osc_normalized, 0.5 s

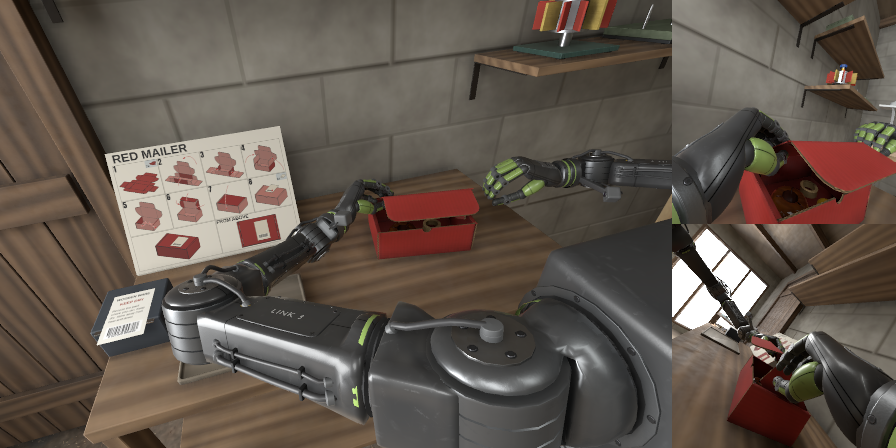R 468 -133 974, 17 77 -61, 14 60 79, 9, tips 16 35 123, 21 59 124, 4 59 125, -13 61 122, -27 63 109. L 553 88 973, 8 -94 -34, -78 15 -61, 2, tips 7 -44 121, 21 -57 124, 4 -64 126, -12 -69 121, -27 -58 109. Base. Camera -64 351 1379, 80 -17 -57, -26 -96 -8

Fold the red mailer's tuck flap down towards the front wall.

[-0.163, 0.280, 0.471, -0.154, 0.040, -0.268, 1.00, -0.001, 0.049, -0.002, 0.000, -0.049, 0.001, -0.001, -0.046, -0.002, 0.000, -0.036, 0.000, 0.000, -0.042, 0.000, -0.002, -0.002, 0.001, 0.000, 0.000, 0.000, 1.00, 0.000, 0.000, 0.000, 0.002, 0.008, -0.004, 0.000, 0.000, 0.000, 0.000, 0.000, 0.000, 0.000, 0.000, 0.000, 0.000, 0.000, 0.000]
